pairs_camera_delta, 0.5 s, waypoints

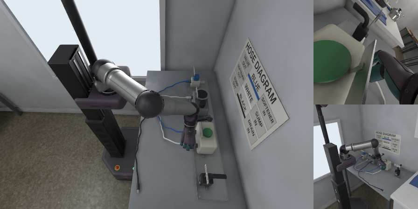R 194 240 958, 3 60 80, -13 80 -59, 9, tips 14 34 125, 25 59 126, 5 58 125, -13 53 123, -28 53 109. Base. Camera 975, -4 -60 -80

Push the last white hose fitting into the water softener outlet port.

position x=+27 y=-4 z=+0 rotation rx=+0.0 ry=+0.1 rz=-0.1 grip=-9 thumb thumb_x=+6 thumb_y=+38 thumb_z=-19 index index_x=-5 index_y=-21 index_z=-9 middle middle_x=+0 middle_y=-10 middle_z=-5 ring ring_x=+1 ring_y=-7 ring_z=-3 little little_x=+0 little_y=+1 little_z=+0 | base forward=+0 left=+0 turn_left=-0.1
